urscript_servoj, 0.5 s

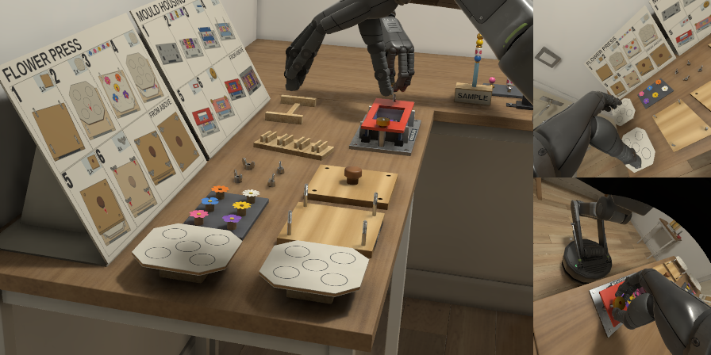R joints 105 56 -90 66 126 -108 -108, 490 -368 888, 0 0 -100, -58 81 0, 18, tips 16 30 124, 24 63 125, 6 63 125, -11 42 56, -22 42 51. L joints 120 64 -75 107 83 -92 42, 499 306 1059, 0 0 -100, -100 0 0, 96, tips 15 12 123, 21 -106 124, 4 -106 125, -13 -107 122, -28 -104 102. Torso joints 175. Base. Camera 333 1354 1340, 23 -90 -37, -97 -25 3
servoj([1.8246, 0.9702, -1.5739, 1.1604, 2.2024, -1.8807, -1.8787]) # right
rq_move(207) # right
set_thumb([0.016, 0.030, 0.124]) # right
set_index([0.024, 0.063, 0.125]) # right
set_middle([0.006, 0.063, 0.125]) # right
set_ring([-0.011, 0.042, 0.056]) # right
set_little([-0.022, 0.042, 0.051]) # right
servoj([2.1017, 1.1205, -1.3121, 1.8757, 1.4500, -1.6055, 0.7370]) # left
rq_move(0) # left
set_thumb([0.015, 0.012, 0.123]) # left
set_index([0.021, -0.106, 0.124]) # left
set_middle([0.004, -0.106, 0.125]) # left
set_ring([-0.013, -0.107, 0.122]) # left
set_little([-0.028, -0.104, 0.102]) # left
set_torso([0.175])
set_base([0.000, 0.000, 0.0000])

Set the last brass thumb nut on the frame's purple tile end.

servoj([1.8226, 0.9679, -1.5741, 1.1593, 2.1969, -1.8814, -1.8828]) # right
rq_move(246) # right
set_thumb([0.016, 0.044, 0.120]) # right
set_index([0.023, 0.056, 0.123]) # right
set_middle([0.006, 0.056, 0.123]) # right
set_ring([-0.011, 0.043, 0.056]) # right
set_little([-0.021, 0.041, 0.051]) # right
set_base([0.000, 0.000, 0.0001])
